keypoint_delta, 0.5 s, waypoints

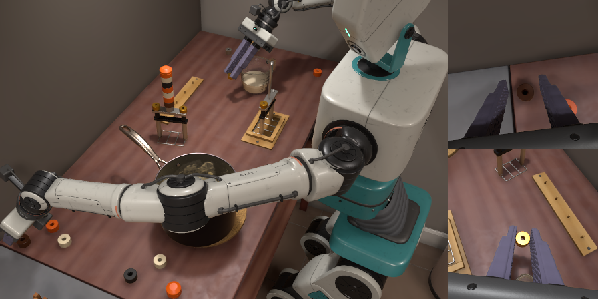R 27 824 1202, -56 74 -37, -55 0 83, 21. L -486 889 641, -52 83 23, 40 0 92, 48. Base. Camera 941, 0 69 72, 100 0 0

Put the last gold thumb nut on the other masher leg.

R565467437548501476558501428 L500500500 B500500500
